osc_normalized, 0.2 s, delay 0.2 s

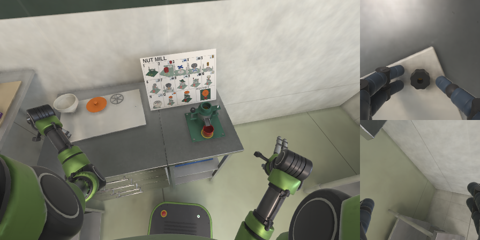R 388 -390 108, 69 -38 -62, 55 -30 78, 126, tips 0 -75 146, 12 74 147, -12 74 147. L 442 660 29, 0 0 -100, 17 99 0, 44, tips 0 31 146, 12 -30 147, -12 -30 147. Base. Camera 102 6 778, 55 4 -84, 7 -100 0

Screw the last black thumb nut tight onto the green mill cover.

[0.000, 0.000, 0.000, 0.000, 0.000, 0.000, -1.00, 0.000, 0.000, 0.000, 0.000, 0.000, 0.000, 0.000, 0.000, 0.000, 0.000, 0.000, 0.000, 0.000, 0.000, 0.000, 0.46, 0.000, -0.032, 0.000, 0.000, 0.028, 0.000, 0.000, 0.032, 0.000, 0.000, 0.000, 0.000]
